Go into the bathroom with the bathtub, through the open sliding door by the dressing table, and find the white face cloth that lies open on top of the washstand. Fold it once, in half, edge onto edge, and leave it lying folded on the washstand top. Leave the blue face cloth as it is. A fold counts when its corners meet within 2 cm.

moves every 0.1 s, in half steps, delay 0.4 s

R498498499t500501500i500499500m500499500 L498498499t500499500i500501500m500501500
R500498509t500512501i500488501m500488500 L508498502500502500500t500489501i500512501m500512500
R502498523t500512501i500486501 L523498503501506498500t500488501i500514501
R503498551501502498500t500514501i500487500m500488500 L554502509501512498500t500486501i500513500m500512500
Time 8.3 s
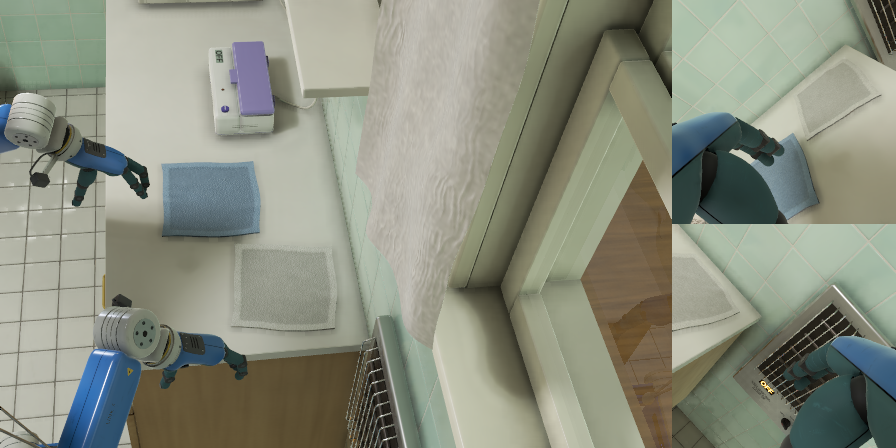C551 R476832431500600500596500527096t515488623i521606624m504606625e429802346 L427823515500600500404500473096t515512623i521394624m504394625e332814525

R507500580502504496500t500512500i500488500m500488500 L584506516499518497500t500487500i500512500m500512500
R508504603500504496500t500512500i500488500m500488500 L606514520500522496500t500488500i500512500m500512500
R512508609500504496500t500512500i500488500m500488500 L612520523500524496500t500488500i500512500m500512500
R509510610500504496500t500511500i500488500m500488500 L608528521500524496500t500489500i500512500m500512500
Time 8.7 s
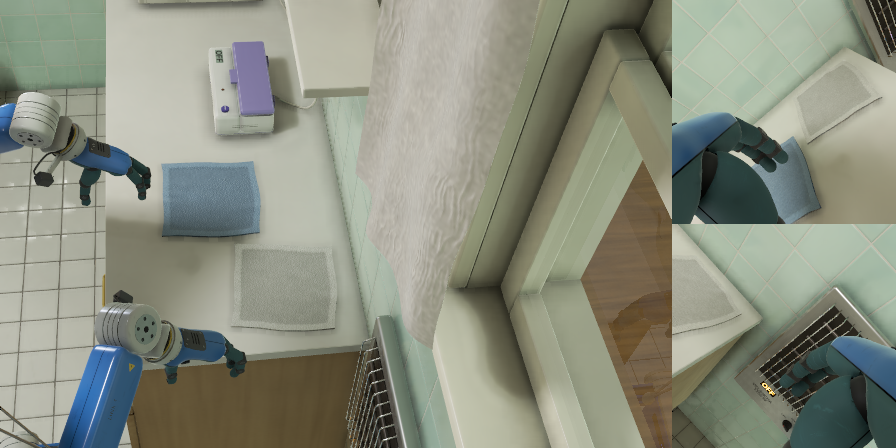C551 R476832434500600500596500527080t515499624i521593625m504595625e429803348 L430823516500600500403501475080t515501624i521407625m504405625e334814526

R507514605503504495500t500510500i500495500m500489500e517498599 L605532520501524494500t500490500i500505500m500511500
R506518604503504495500t500503500i500495500m500495500e514494597 L601540518501524494500t500493500i500505500m500505500
R509524601503504495500t500503500m500496500 L599546517501524494500t500497500m500504500
R507528591502504496500t500500499i500499500m500499500 L587550515500522496500t500501500i500501500m500501500
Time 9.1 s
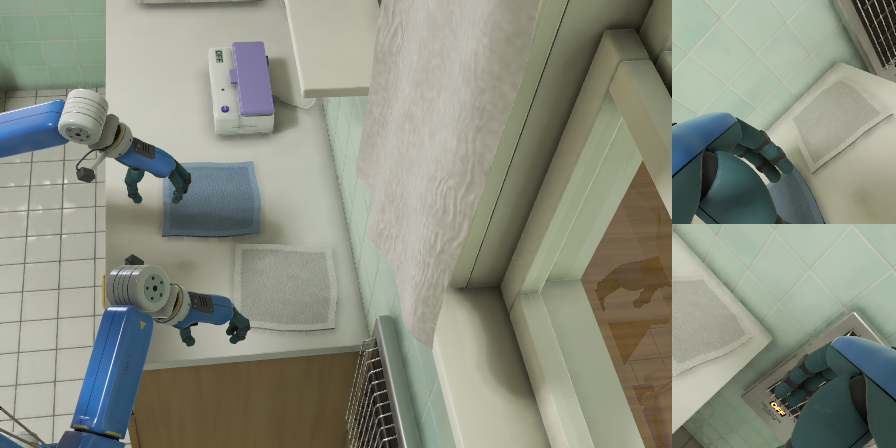C551 R479833453502600500597498525050t515514625i521578625m504581625e434805365 L451826520502600500401502489051t515486625i521422625m504419625e349813530

R507530575t500508499i500495499m500496499 L572550512500518496500t500494499i500505499m500504499
R502524553502502496500t500501500i500499500m500499500 L550540508500514496500t500499500i500501500m500501500
R502516532t500506499i500496499m500498499 L530528502500510496500t500494499i500504499m500502499
R499508515t500499500i500502500m500501500 L514514498t500501500i500498500m500499500
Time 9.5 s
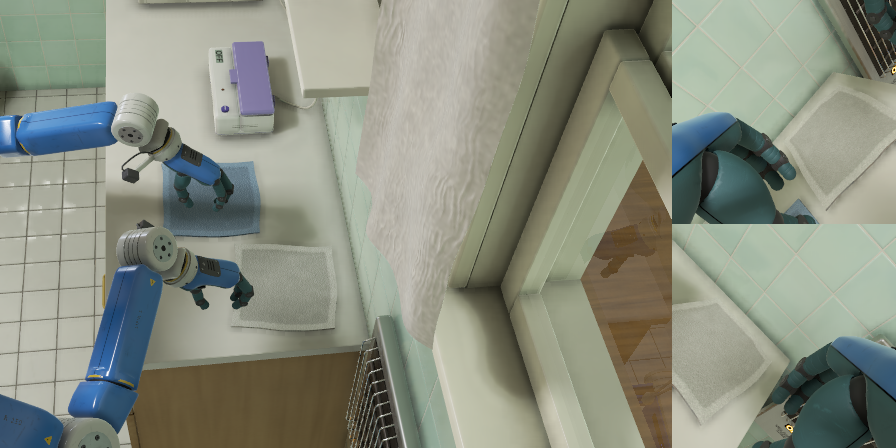C551 R480838474505600501597495522037t515520625i521571625m504572625e437805384 L470835524505600500400505505035t515479625i521429625m504428625e363810533

hold
hold
hold
hold
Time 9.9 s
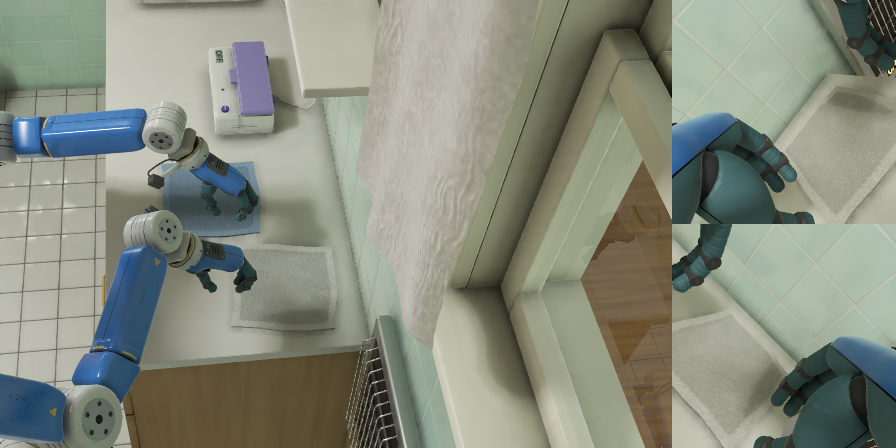C551 R481843484507600501598493520029t515525624i521568625m504570625e435804396 L480843526507600499401507514029t515475624i521432625m504430625e371808532

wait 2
R497496496 L497494496
R497494496
L497494496
R497496496
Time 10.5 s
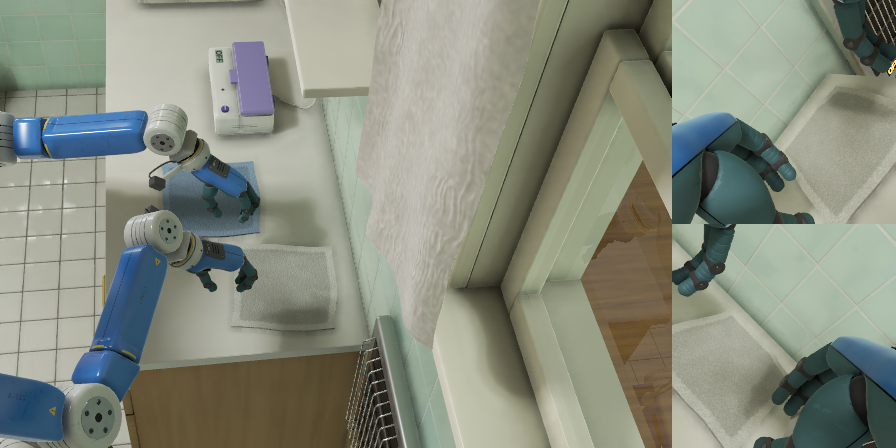C551 R482843485507600501598493520032t515523624i521571625m504571625e435804396 L480843525507600499401507514033t515477624i521429625m504429625e372809532

hold
hold
R510522498 L510520498
R523548498 L522548500
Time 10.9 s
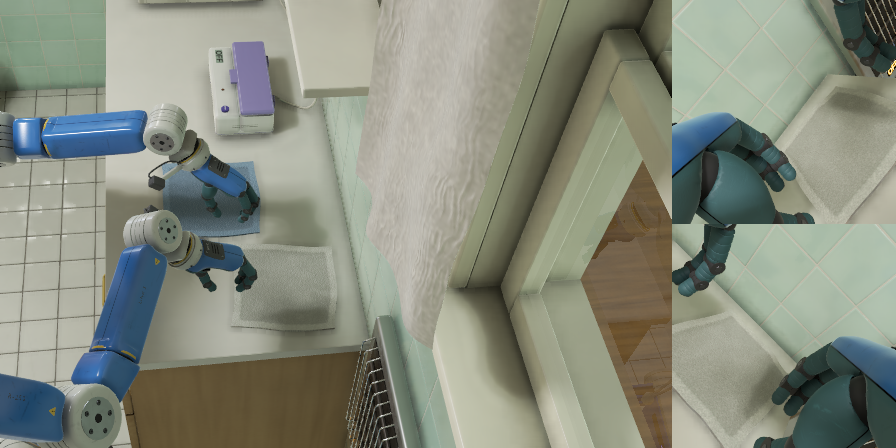C551 R481843484507600501598493520032t515523624i521571625m504571625e435804396 L480843525507600499401507514033t515477624i521429625m504429625e372809532

R530574499500502500500 L530574499502502501500
R529584501e494500517 L529584501
R519586498 L521584499
R513574497 L510574498
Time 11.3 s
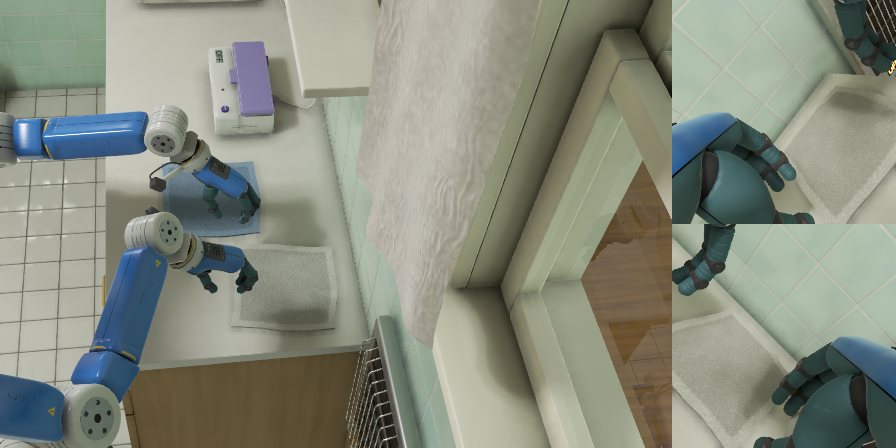C551 R482845484507600501598493520032t515523624i521571625m504571625e435804396 L481845525507600499401507514033t515477624i521429625m504429625e372809531

R504554497 L504552497
R499536497 L499534497
R496522498 L499520497
R498512499 L499512497
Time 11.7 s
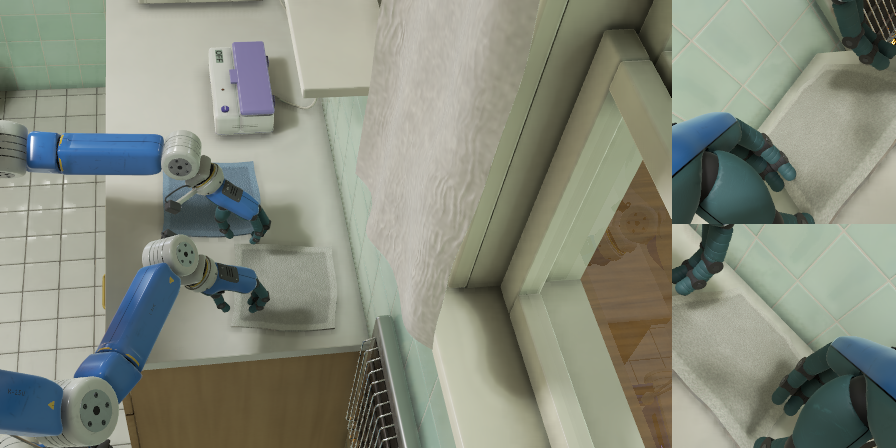C551 R488862485507600501598493520032t515523624i521571625m504571625e434804399 L486862526506600499401506515033t515477624i521429625m504429625e377810527

R499504497
L499500497
hold
hold
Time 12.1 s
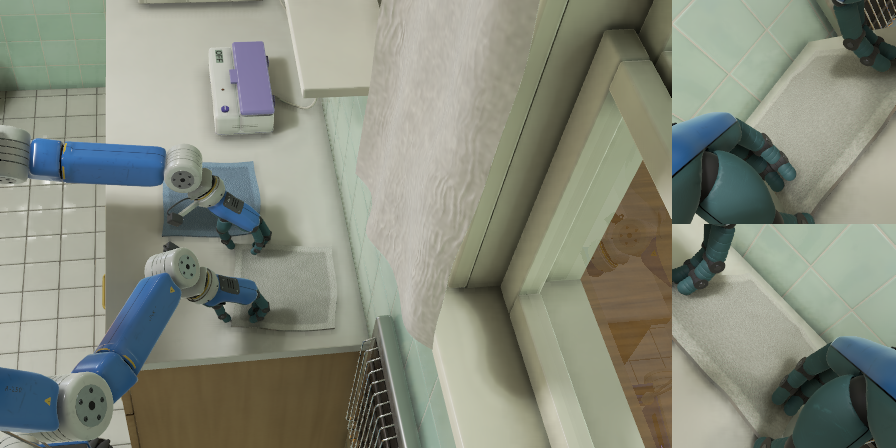C551 R488869485507600501598493520032t515523624i521571625m504571625e431805401 L487869526507600499401507515033t515477624i521429625m504429625e379811525

R499500497 L498500499
R501504498 L498504499
R499504497 L498504499
Rt500499501 Lt500501500
Rt500502500i500499500
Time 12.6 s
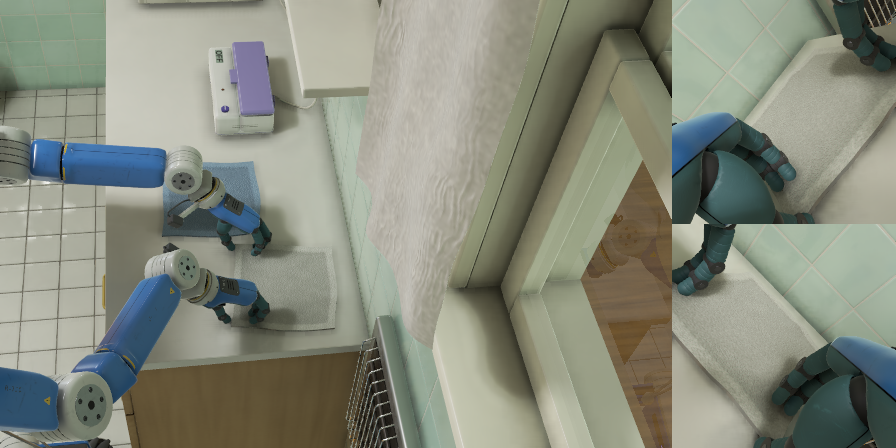C551 R488870485507600501598493520032t515523624i521571625m504571625e431806401 L487870526507600499401507515033t515477624i521429625m504429625e379811525

Rt501505500i500497500m500498500
Rt501507499i500496500 Lt500501501m500500501
Rt501511498i500494499m500496499 Lt500490501i500510501m500511501
Rt501514497i500491498m500495499 Lt500489500
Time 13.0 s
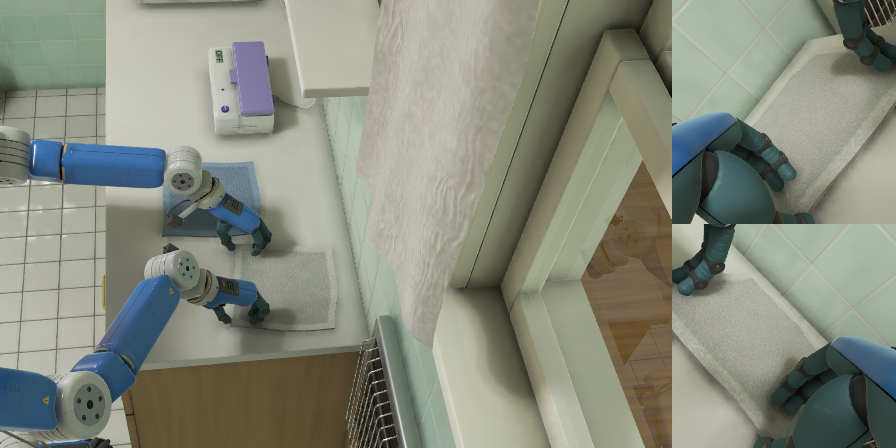C551 R488870485507600501598493520032t515524624i521571625m504571625e431805402 L487870526507600499401507515033t515476624i521429625m504429625e379810525

Rt501511497i500492498m500495499 L498506499t500488500i500512500
Rt501508498i500494499m500495500 Lt500493498i500504498m500503498
Ri500495499m500496500 Lt501489497i500507497m500505498
Rt500503499m500497500 Lt501485495i499510497m500507498
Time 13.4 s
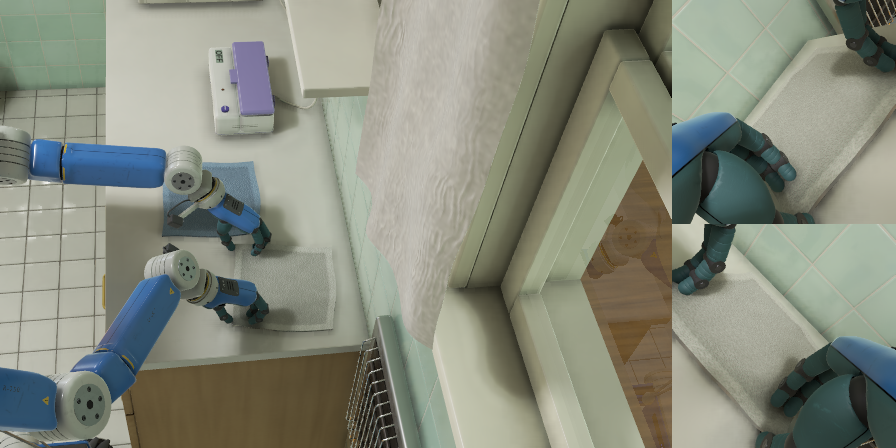C551 R488870485507600501598493520026t515528624i521568625m504570625e431805402 L487870526507600499401507515032t515477624i521429625m504429625e379810525

R499496497t500504499i499495499m500497500 L496500500
R499490497 L497492501499500502500
R502482496t500504499m500497500 L499484502t500488496
R505472498501500498500t500505499i500495499 L504474500498500499500t500489496m500504499
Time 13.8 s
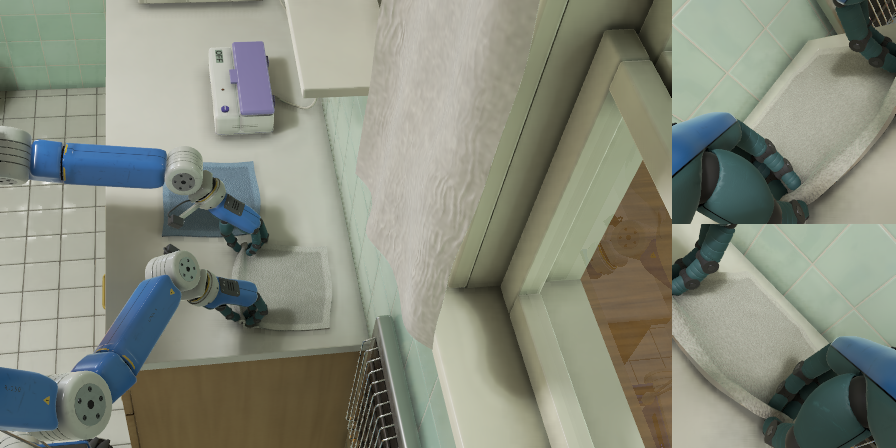C551 R488870485507600501598493520006t517540621i521560623m504563624e431805402 L487870526507600499401507515010t515465624i521440625m504440625e379811524

R508468497i500494499m500497500 L508468497499500497500t500490497
R510466498t500506498m500497499 L510466498t500492497i500505498
R513470497501500498500t500507498i500493498m500497499 L513470497501500498500t500493498i500504499m500503499
R514476498m500497499 L514476498t499495498i500503499
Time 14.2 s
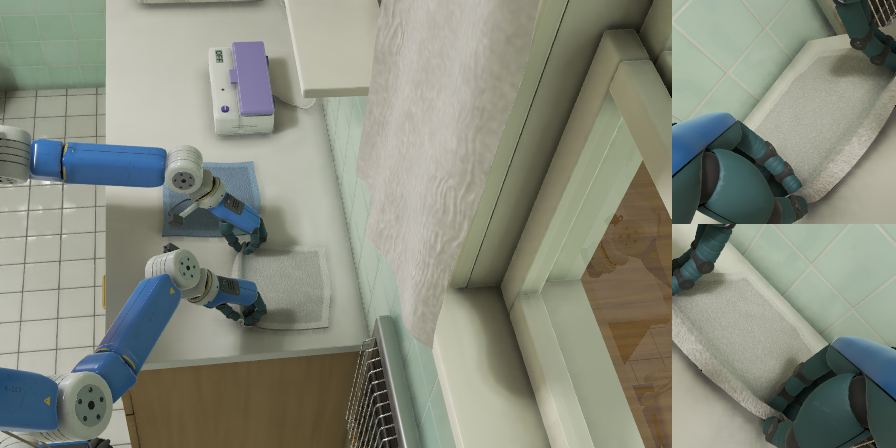C551 R488869485507600501598493520004t517541621i520559624m504561624e431805401 L487869526507600499401507515003t516462623i521444625m504443625e379810525

R513486497t500508498 L513484497t499496499m501502500
Ri500493498m500497499 L505490498t499497499i500502499
Li500501500m500501500
Rt500508497i499492497m500496499 Lt499498499
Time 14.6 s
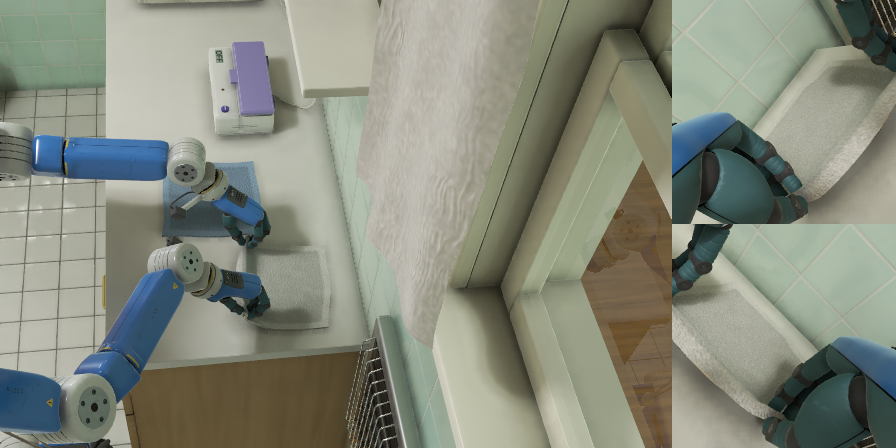C551 R490863485508600502598492520003t517541622i521558624m504559624e433804400 L489864526508600498401508515003t517462624i521444625m504444625e380809526

Ri499491497 Lt499498500i500501500
R499494497t500509497 L499496497t499499500i500500499
R505488498501500498500 L505490498499500497500t499499500i500499500
R517482497501500494500 L517482497498500495500
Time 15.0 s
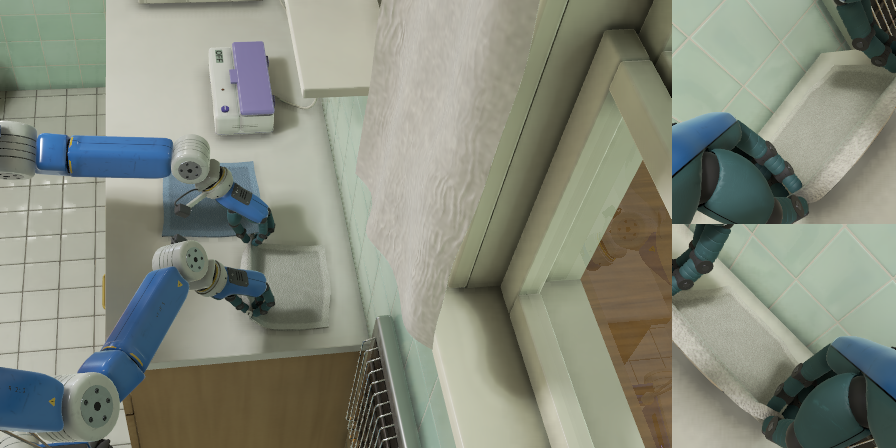C551 R492862485508600502598492520002t517541622i521558625m504558624e434804401 L491862526508600498401508515004t517463624i521444625m504443626e382809526

R537476498503500490500m500496498e518482505 L537474498498500490500
R555474499502500487500t500508497e523476512 L556472499498500486500i500501500
R569482501504500484500i500492497e521472520 L569482501499500484500
R571498502504500484500m501497499e515476528 L571498502499500484500
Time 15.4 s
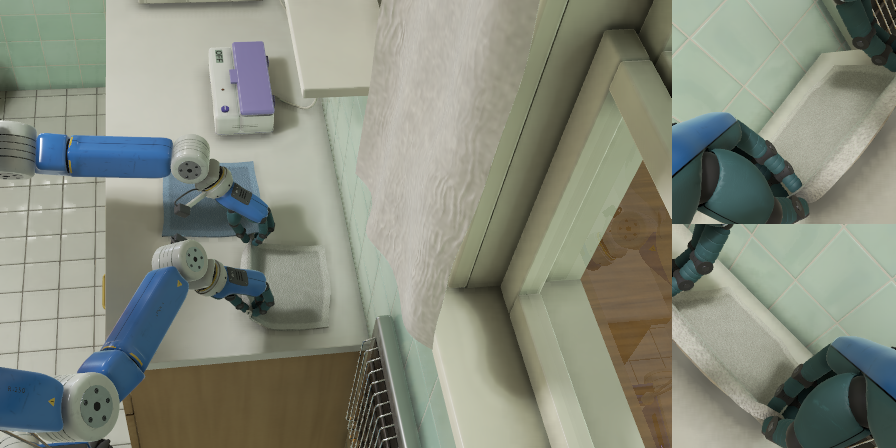C551 R492861485509600502598491520002t517541622i521558625m504558625e434804400 L491862526508600498402509515005t516463624i521443625m504444625e382809526

R571514502504500484500t500507498e508474538 L569514501499500484500
R565526500504500484500 L564524501497500483500
R551530501503500486500 L553530502498500486500t499500500
R537530498504500488500i499493498 L538530501499498488500
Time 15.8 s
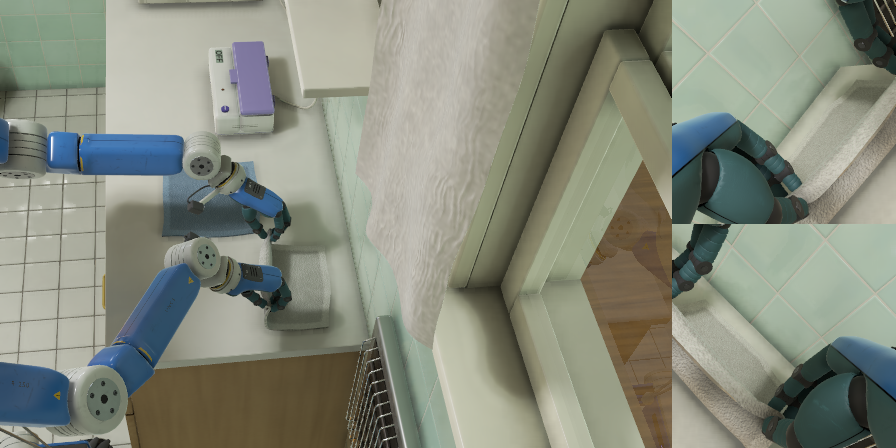C551 R502858485516599503597483519002t517541622i521558625m504558624e437800402 L501858526516599497403517515005t516463624i521443625m504444625e388806525

R521524497502500492500t499506498e496474547 L521522499500498491500
R513516496501500494500e497476537 L511514496501500494500
Rt499505498e498484526 L504504497
Rt499504499i500494498
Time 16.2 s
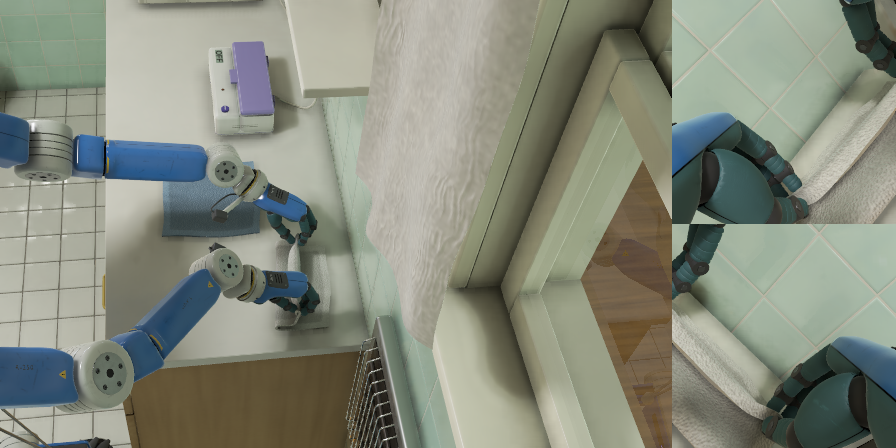C551 R516862486526596505595473519002t517541623i521558625m505558625e438795410 L515862527526596495405527515005t516463624i521443625m504444625e401800519

Rt499503499i500495498m500497499
hold
Rt499503499
Ri500496499m500498499
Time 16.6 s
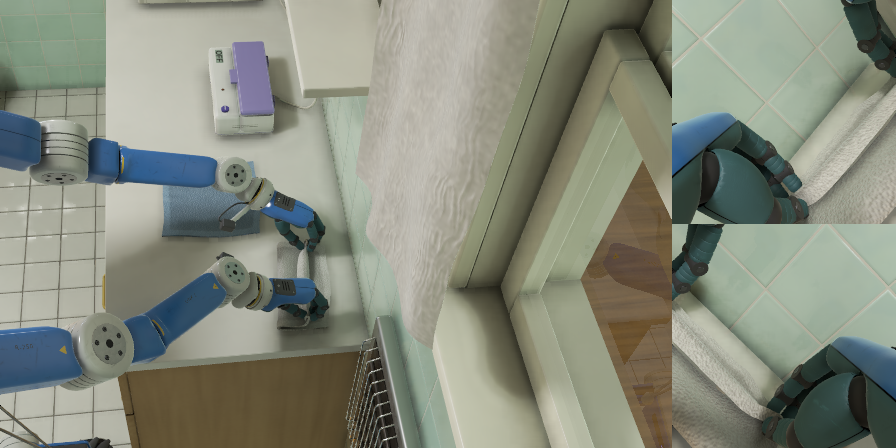C551 R519866486530595506593469519002t517541623i521558625m505558625e437791417 L518866527531595495406531514005t515464624i521443625m504444625e408796515

Ri500497499
L495494497
R496496495t499503499
Rt499502499
hold
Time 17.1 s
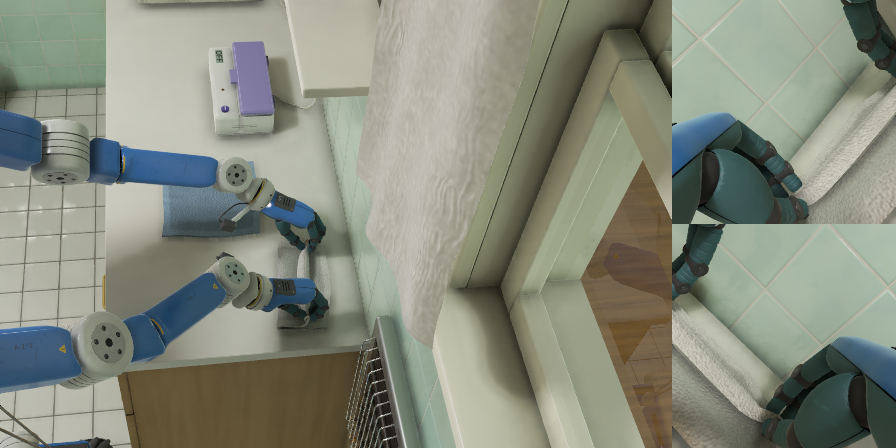C551 R519866486530595506593469519002t516540623i521557625m504557625e437791417 L518866527531595495406531515005t515464624i521443625m504444625e408795515

hold
R500494496t500503499
Rt499499500i500501500m500502500 L497492496t500503500i500497500m500496500
R502492496t499490501i500508500m500509500 L499492497t500509500i500491500m500490500
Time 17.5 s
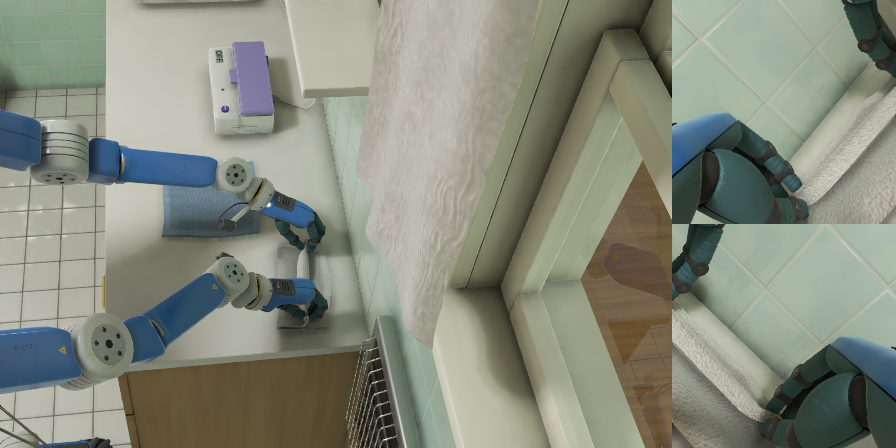C551 R519866486530595506593469519002t516540623i521557625m504557625e437792416 L518866527531595495406531515005t515464624i521443625m504444625e408796515

Rt499484501i500513500m500513500e506490505 L499492497t500512500i500487500m500486500
R501492498i500512501 L500492496t500510500
R502492496 L500492496
R502492496 L502490496t500503500
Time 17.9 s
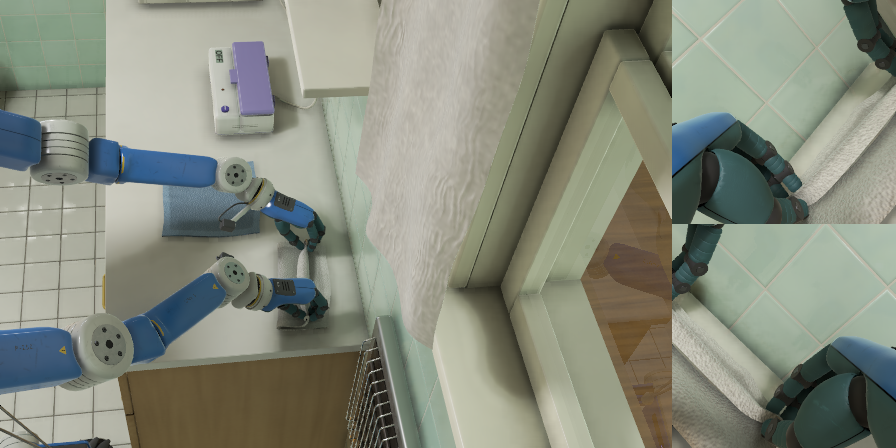C551 R519866486530595506593469519003t516539623i521557625m504558625e437792416 L518866527531595495406531515007t515464624i521442625m504443625e408796515

R502490496e505488507 L502490496
R504488497e507484508 L504486497
R509484496e509484505 L505484498
R508480497e511486501 L508478497
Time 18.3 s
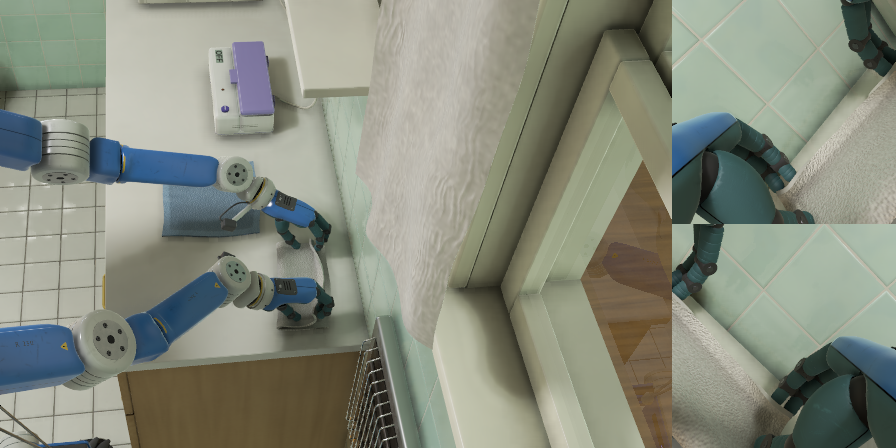C551 R520866486530595506593469519031t515524624i521571626m504570625e438790417 L519866527531595495406531515031t515476624i521430625m504430625e409795515

R508472497e515486492 L506472496
R504464497501500503500 L505462496
R503458495500500504500 L499456497500500504500
R494446495499500506500 L492446498501500507500
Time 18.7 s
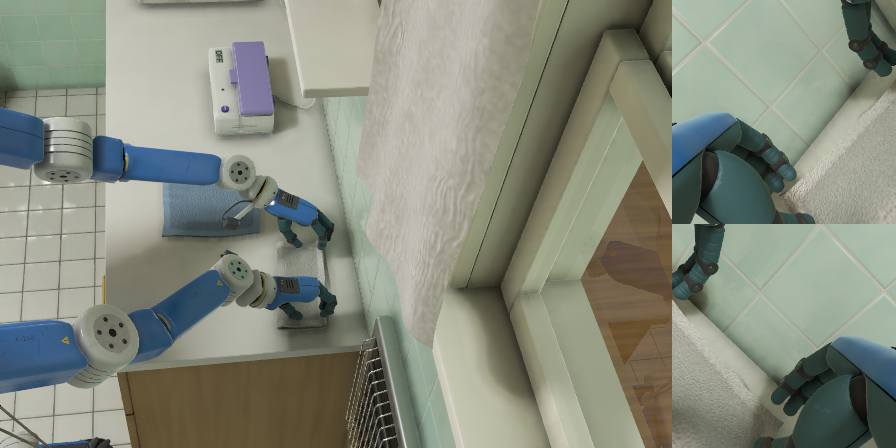C551 R521864486530595506593469519032t515523624i521571626m504570625e440788417 L520864527531595495406531515033t515477624i521429625m504429625e410794515

R483440494498500508500 L482438500502500510500
R464438491499500511500 L462436501501500512500
R443442489498500513500 L440440503503498513500
R426452482497500514500 L422452507503498513500
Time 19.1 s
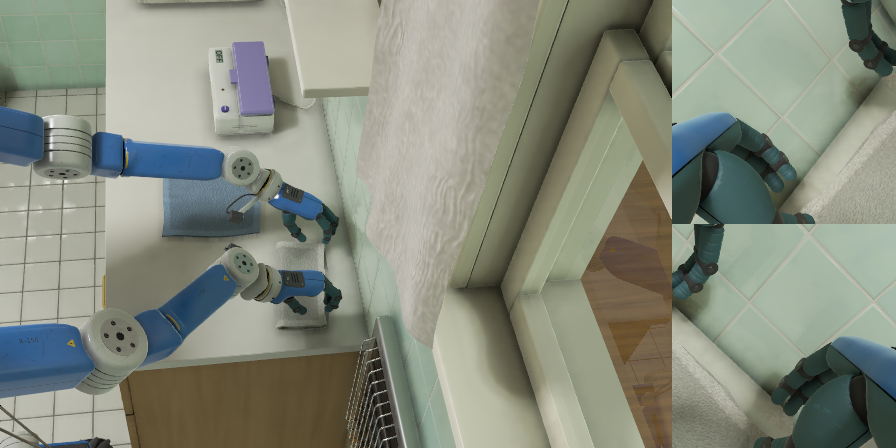C551 R523859486529596506594471519032t515523624i521571626m504570625e444786413 L522859527530595495406530515033t515477624i521429625m504429625e409794517

R416462480497500514500 L414462510502500514500
R417476478497500514500 L418474512500500513500
R425484480498500513500 L424484513501500512500
R438494482498500513500 L436492510502500510500
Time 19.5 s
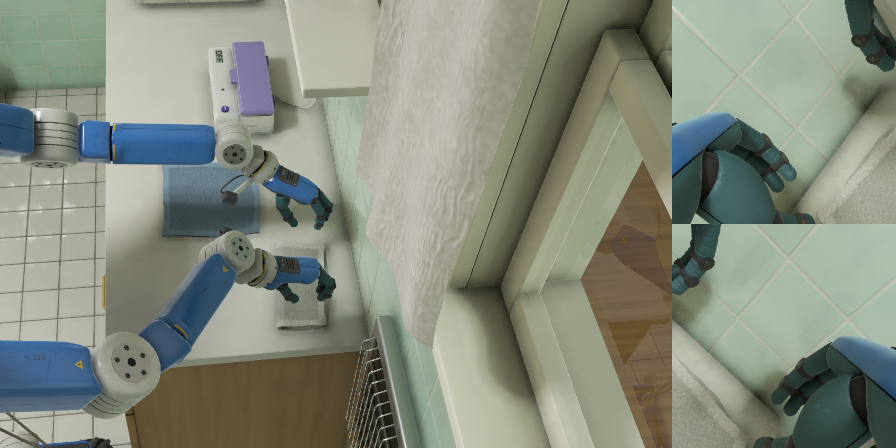C551 R517848485523597505595477519032t515523624i521571626m504571625e450785402 L515848528522597497404523515033t515477624i521429625m504429625e400798525

R449496485498500508500 L448494509502502510500
R463496488499500506500 L464494504
R475496492 L476496503500500504500
hold
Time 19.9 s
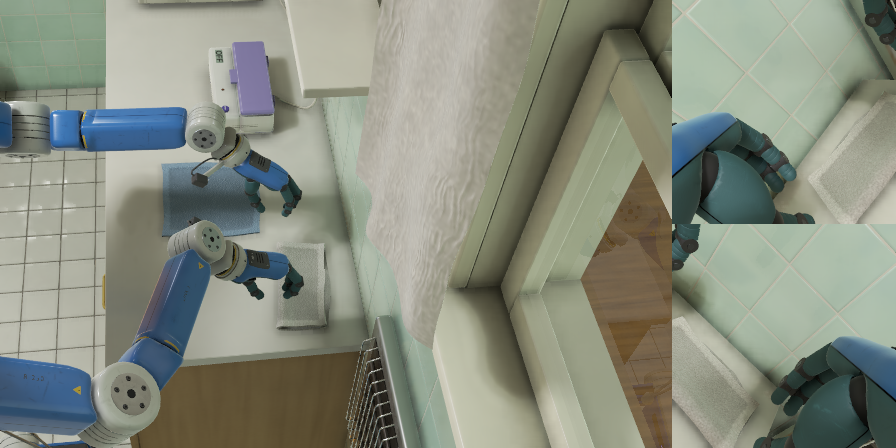C551 R501843481514599503597486519032t515523624i521571626m504571625e450788393 L499843531514599498402514514033t515477624i521429625m504429625e387801533

R495498497499500502500 L496496500
hold
L499496497
hold
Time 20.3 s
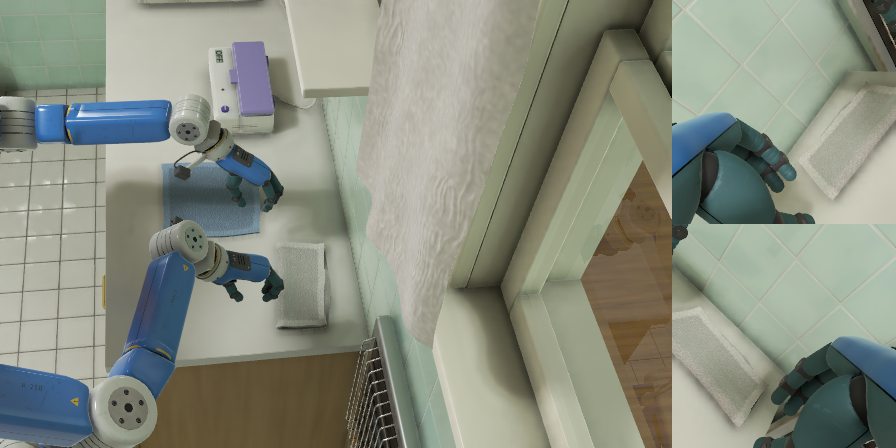C551 R494842479510599503598490519032t515523624i521571626m504571625e450790390 L492842532510600499402510515033t515477624i521429625m504429625e381802536

hold
hold
R498498499 L500498496
L502498496
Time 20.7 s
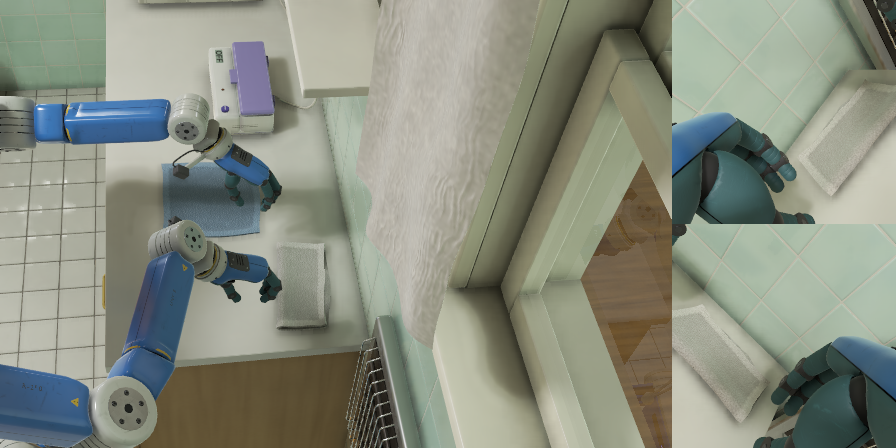C551 R493842479509600502598491519032t515523624i521571626m504571625e450790390 L491842533509600499401509514033t515477624i521429625m504429625e380802536

hold
hold
hold
hold
hold
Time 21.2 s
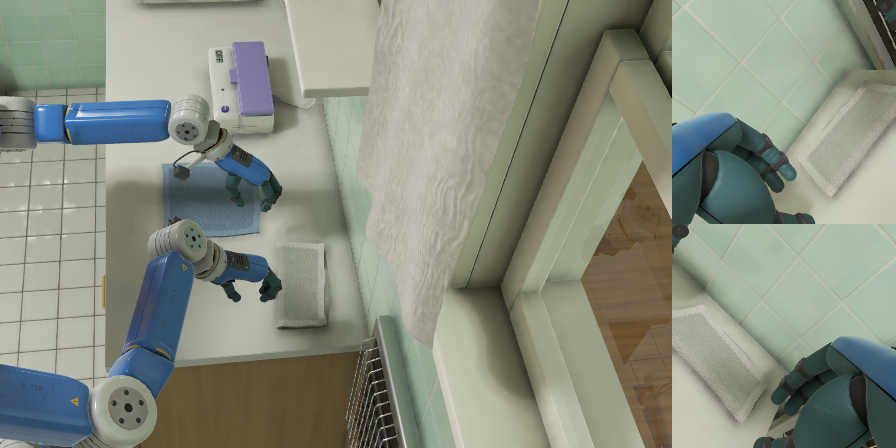C551 R493842479509600502598491519032t515523624i521571626m504571625e449790390 L491843533509600499401509514033t515477624i521429625m504429625e381802536

hold
hold
hold
hold
hold
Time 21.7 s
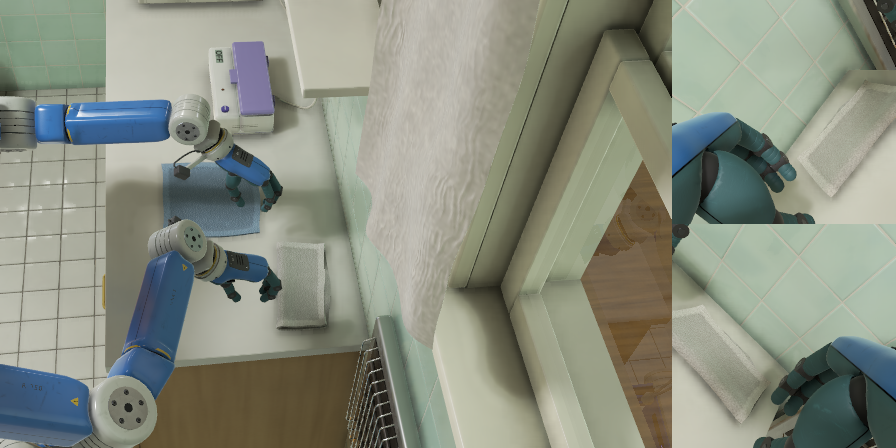C551 R493842479509600502598491519032t515523624i521571626m504571625e449790390 L491843533509600499401509514033t515477624i521429625m504429625e381802536

hold
hold
hold
hold
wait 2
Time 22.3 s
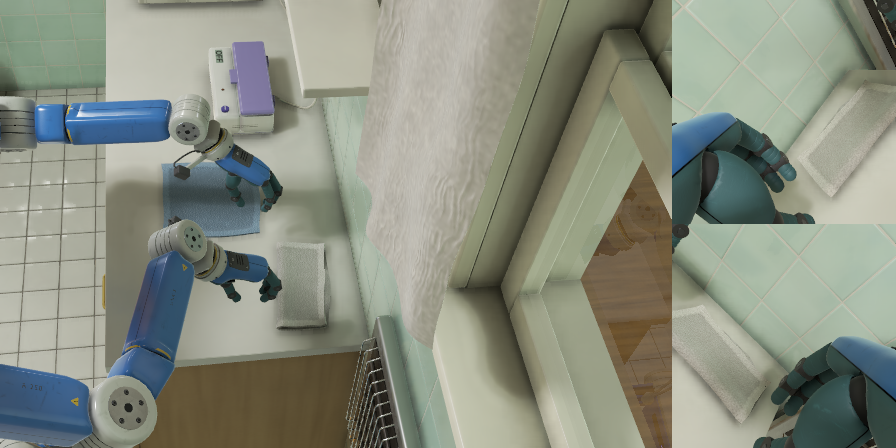C551 R493842479509600502598491519032t515523624i521571626m504571625e449790390 L491843533509600499401509514033t515477624i521429625m504429625e381802536

hold
hold
hold
hold
